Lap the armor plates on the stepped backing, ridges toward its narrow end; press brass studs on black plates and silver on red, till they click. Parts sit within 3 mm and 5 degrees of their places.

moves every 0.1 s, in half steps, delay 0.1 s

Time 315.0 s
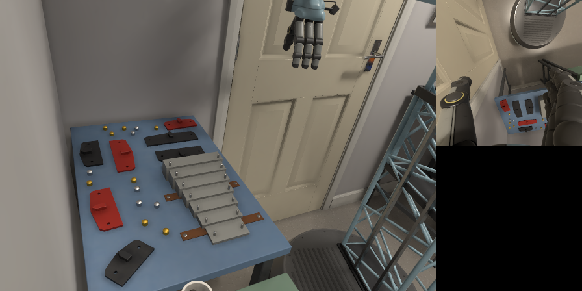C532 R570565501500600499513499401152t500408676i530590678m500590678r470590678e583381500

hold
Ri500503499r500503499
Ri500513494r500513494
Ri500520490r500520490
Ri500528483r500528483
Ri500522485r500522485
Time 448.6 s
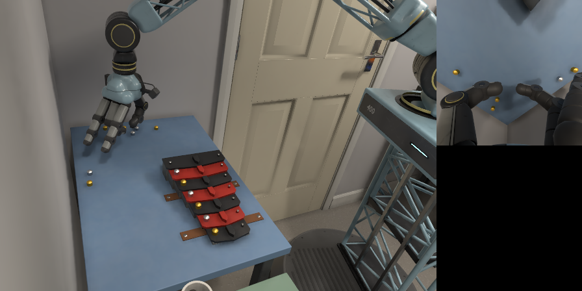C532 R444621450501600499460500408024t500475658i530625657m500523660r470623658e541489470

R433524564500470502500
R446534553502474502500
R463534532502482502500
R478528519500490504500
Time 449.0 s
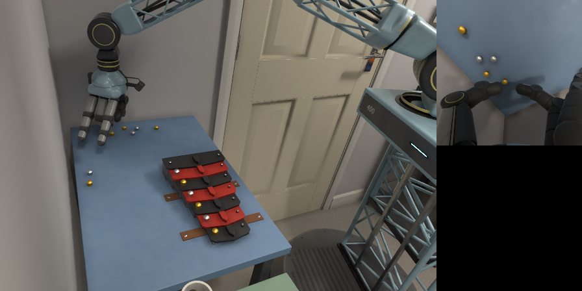C532 R431627463501600499481500402024t500475658i530625657m500523660r470623659e535506475

R491516507500496504500
R496508502
hold
hold
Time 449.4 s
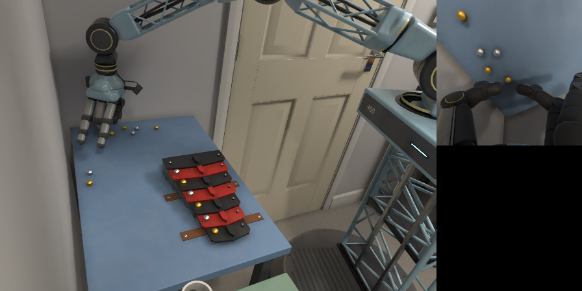C532 R429630465500600500484500401024t500475658i530625657m500523660r470623659e533511475

hold
hold
hold
R500508500m500499499r500502498
R500518502t500503499i500498501m500495498r500500499
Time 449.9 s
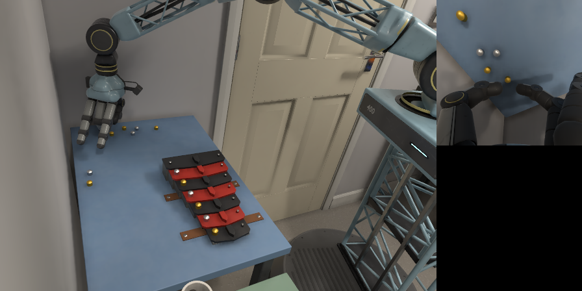C532 R429630465500600500484500401024t500475658i530625657m500523660r470623659e534511475

R500522502500500498500t500501500i500500499m500499500r500502498
R500522500t500503498i500499501m500495498r500501499
R500518498t500501500i500502498m500501501r500503497
R500516500m500500501r500505496
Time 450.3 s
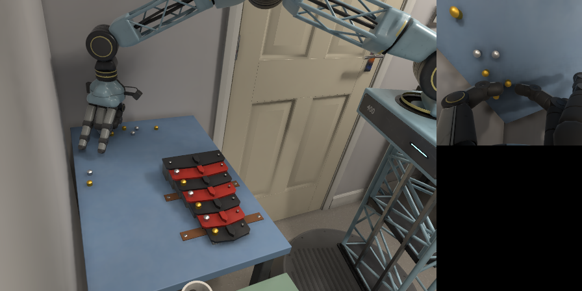C532 R429635465501600500484500401019t500477657i530624657m500519659r470620661e532514475

R500512502t500503501m500497502
Rt500504501m500496501
R500502500t500505500m500495500
Rt500504500m500494500
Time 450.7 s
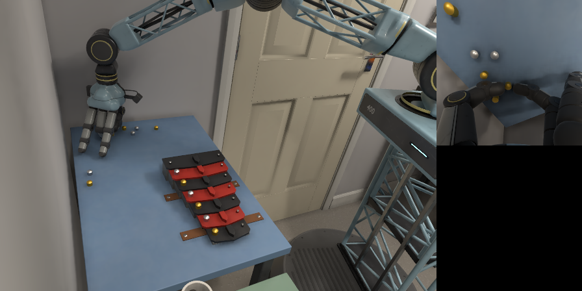C532 R429637465501600500484500401013t500480658i530620661m500517660r470623659e532516475

Rt500504500m500495500
Rt500499500m500495500
Rt500500499i500505496m500497498
Rt500502498i500503498m500495497r500499500
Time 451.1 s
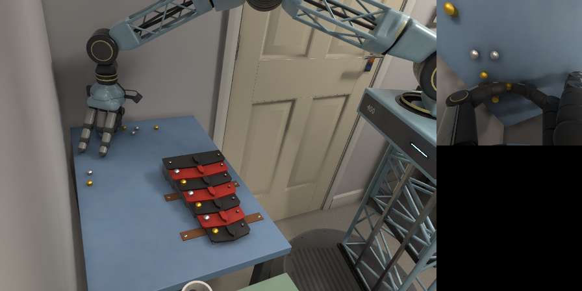C532 R429637465500600500484500401008t500482659i530620662m500513661r470623659e532516475

R500498500i500501499r500497502
R500488498t500504498i500498502m500496498r500497502
R502474498t500505498i500496503m500495498r500499501
R507446495i500494505m500494497r500501499e513466511
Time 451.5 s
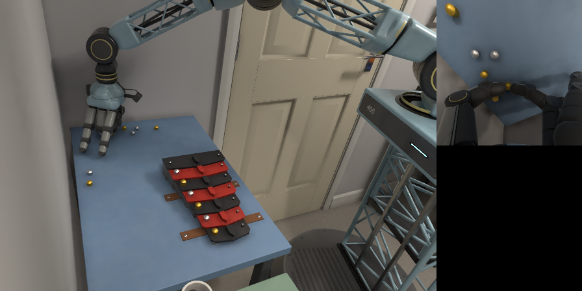C532 R429635465500600500484500401007t500482658i530620661m500512660r470615665e532515475

R513426490t500506497i500494504m500493496r500501499e519448508
R526422477i500494504m500492496r500498501
R542434461i500495503m500491495r500495504
R562458445t500507496i500492505m500490495r500493505
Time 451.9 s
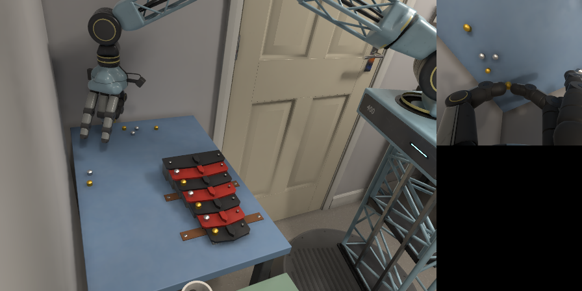C532 R433621461500600500484500401006t500482658i530613667m500512660r470615665e536504476

R577480433i500492505r500493505
R586496422t500508496i500492505m500489494r500497502
R591498417i500492504m500488494r500497502
R593500417500502500500i500493504r500497502
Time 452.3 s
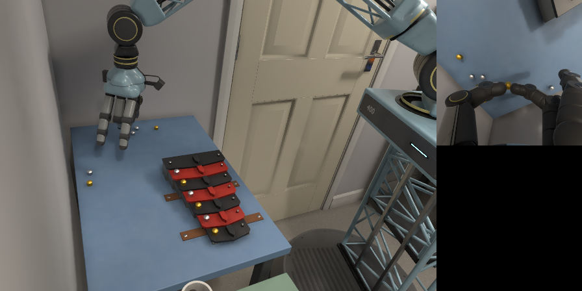C532 R449617446500600500484500401006t500483658i530604672m500512660r470608670e543487472

R593500417t500508495i500494503e529442473
R591500417i500495502r500498501
R588500424
R575500433
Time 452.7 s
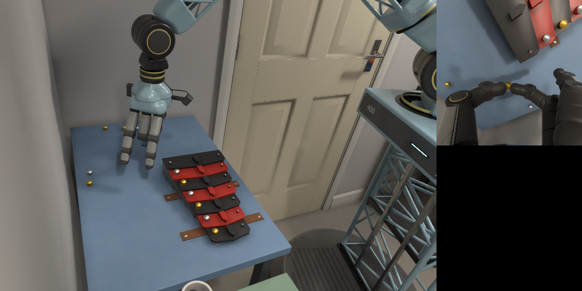C532 R469617428499600500483500402006t500483658i530596676m500512661r470605672e550474465

R560500447i500499501m500488493r500498501
R540502465500502498500
R524504479r500497502
R511504489
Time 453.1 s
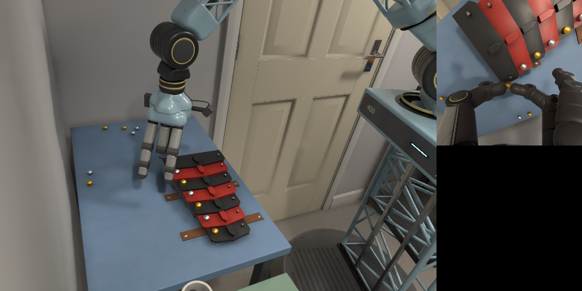C532 R481617418499600501482500402006t500483658i530595676m500512661r470603673e553467458

R504502496498500498500
hold
Rr500501499
hold
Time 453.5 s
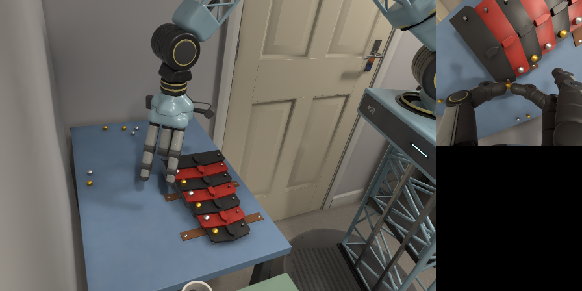C532 R481617417500600500482500402006t500483658i530595677m500512661r470602674e553467458

hold
Rr500498501
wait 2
R498504502
R498510502
R500516500
R500516500
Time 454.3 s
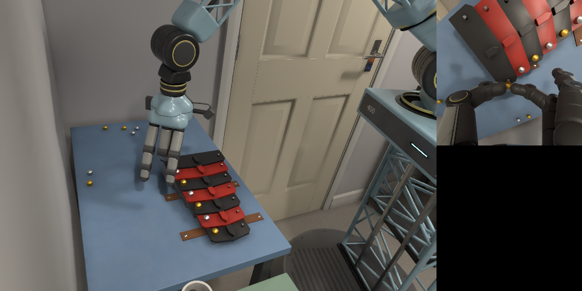C532 R481618417500600500482500402006t500483658i530595677m500512661r470600674e553467458

R500514500
R500512500
R500510500
R500510500
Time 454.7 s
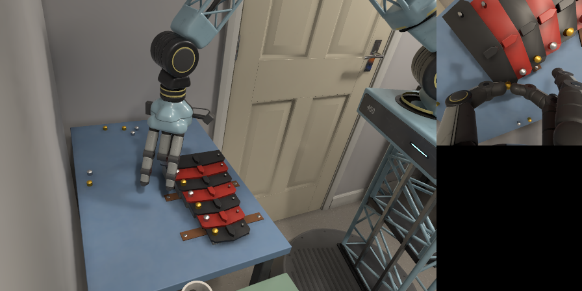C532 R481622417500600500482500402006t500483658i530595677m500512661r470600674e551469458

hold
hold
R500506500t500510494i500501499m500486492
R500506500t500516490i500503498m500477485r500501499
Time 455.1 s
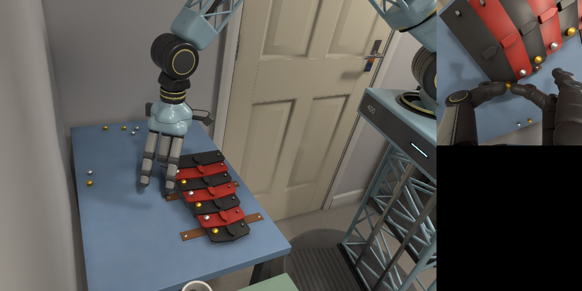C532 R481623417500600500482500402006t500482658i530595677m500512660r470600674e551470458

R500508500t500519487i500502499m500472480r500500499
R500514502i500501500r500499500
R500520502t500520487i500499501r500496502
R500524500i500498501r500495502
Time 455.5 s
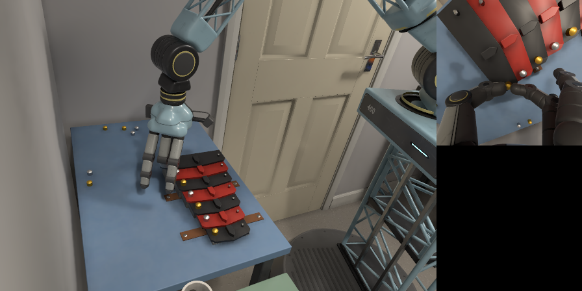C532 R481624417500600500482500402006t500483658i530597675m500512660r470600674e550470457

R500524500
R500522500
R500514500
R500504500
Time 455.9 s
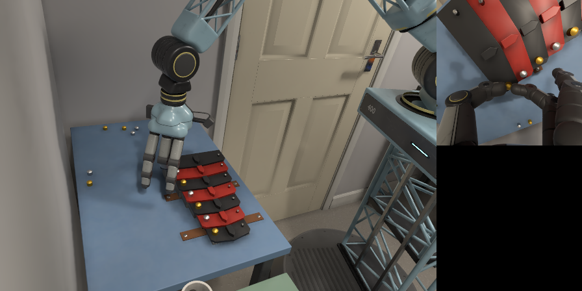C532 R481624417499600500482500402007t500483658i530595676m500513660r470595676e550470457

R500498500
R500494500
Rt500519488m500470479
hold
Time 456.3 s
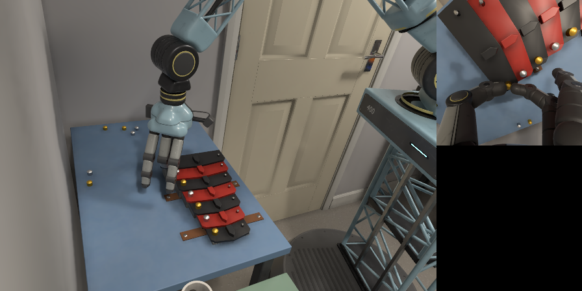C532 R481623417500600500482500402006t500483659i530595676m500512661r470595676e551470457

hold
R500498500t500510494m500484490
R500500502t500500499m500500499
Rm500501500
R500496502t500499500
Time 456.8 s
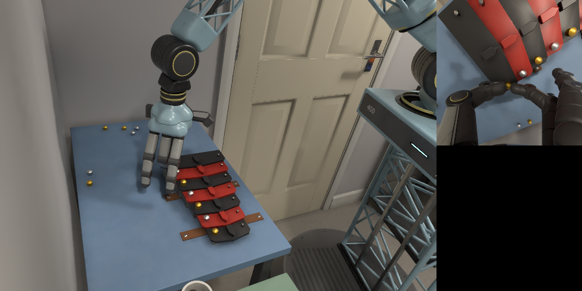C532 R481623417500600500482500402006t500483659i530595676m500512661r470595676e551470457

R500486500t500498500m500501500
R500480500m500502500
R496482504t500495500i500508496m500506500r500509496
R489488511500504500500t500493499i500517491m500508499r500519490
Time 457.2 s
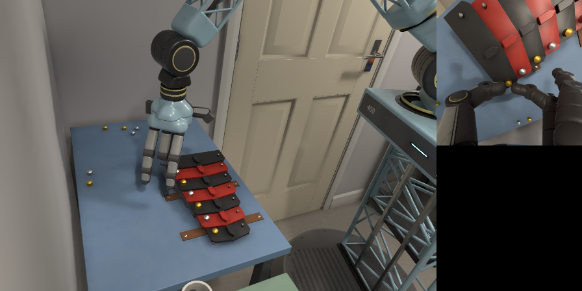C532 R481620417500600500482500402009t500481659i530595676m500514661r470595676e552468458

R477494527500510502500i500517490m500508499r500520488
R465498546500514502500i500516489r500516489
R447500568500520502500i500513490r500512490e491522531
R433502586502524502500i500511491r500509493e488528536
